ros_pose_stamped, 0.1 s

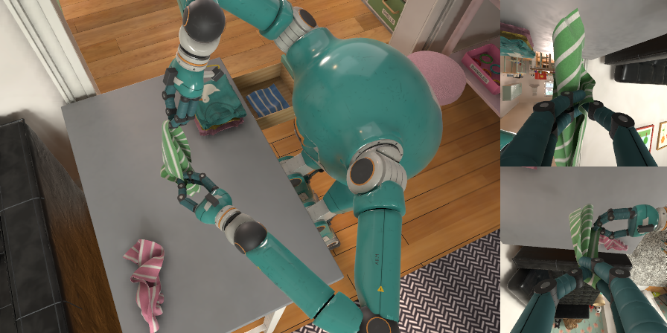R 498 5 1061, 41 10 -90, -25 97 0, 0, tips 0 3 142, 12 2 147, -12 6 148. L 510 61 882, 42 -88 -21, 90 44 -2, 0, tips 0 5 147, 12 -5 147, -12 -5 148. Base. Camera 522 530 1740, -18 -46 -87, -94 34 2
right_pose: {position: {x: 0.4978, y: 0.0054, z: 1.0611}, orientation: {x: -0.124, y: 0.968, z: 0.025, w: 0.217}}
right_gripper: {position: 0.0000}
right_thumb: {thumb_x: 0.0000, thumb_y: 0.0028, thumb_z: 0.1416}
right_index: {index_x: 0.0115, index_y: 0.0015, index_z: 0.1469}
right_middle: {middle_x: -0.0115, middle_y: 0.0057, middle_z: 0.1483}
left_pose: {position: {x: 0.5099, y: 0.0607, z: 0.8816}, orientation: {x: 0.407, y: 0.661, z: -0.341, w: 0.530}}
left_gripper: {position: 0.0000}
left_thumb: {thumb_x: 0.0000, thumb_y: 0.0049, thumb_z: 0.1467}
left_index: {index_x: 0.0115, index_y: -0.0054, index_z: 0.1473}
left_middle: {middle_x: -0.0115, middle_y: -0.0045, middle_z: 0.1481}
base: {forward: 0.0000, left: 0.0000, turn_left: 0.000}

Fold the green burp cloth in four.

right_pose: {position: {x: 0.4953, y: 0.0038, z: 1.0590}, orientation: {x: -0.158, y: 0.965, z: 0.031, w: 0.207}}
right_thumb: {thumb_x: 0.0000, thumb_y: 0.0201, thumb_z: 0.1304}
right_index: {index_x: 0.0115, index_y: -0.0187, index_z: 0.1355}
right_middle: {middle_x: -0.0115, middle_y: -0.0165, middle_z: 0.1357}
left_pose: {position: {x: 0.5055, y: 0.0701, z: 0.8840}, orientation: {x: 0.426, y: 0.674, z: -0.328, w: 0.507}}
left_thumb: {thumb_x: 0.0000, thumb_y: -0.0231, thumb_z: 0.1287}
left_index: {index_x: 0.0115, index_y: 0.0146, index_z: 0.1363}
left_middle: {middle_x: -0.0115, middle_y: 0.0185, middle_z: 0.1351}
base: {forward: 0.0001, left: 0.0001, turn_left: 0.000}
